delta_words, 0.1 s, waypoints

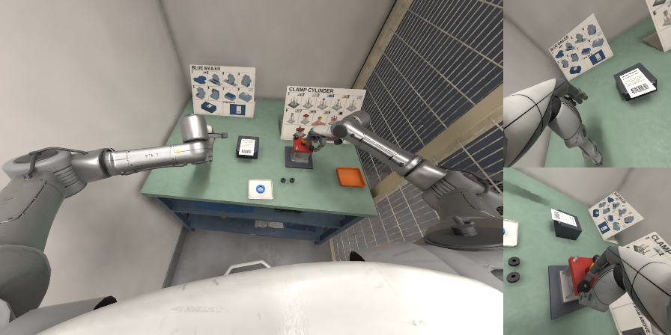R 301 619 562, 0 100 -1, -71 1 71, 12, tips 15 31 134, 16 71 135, 7 48 71, -11 45 63. L -173 547 493, 0 100 0, 16 0 -99, 104, tips 9 10 133, 25 -112 135, 6 -113 135, -11 -113 131. Base. Camera 756, 0 82 58, 100 0 0

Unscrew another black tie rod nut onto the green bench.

R left 2 up 1 cw 26 open 2t500499500i500500500m500500499r500500500 L left 1 near 1 tipaway 0 B500501500
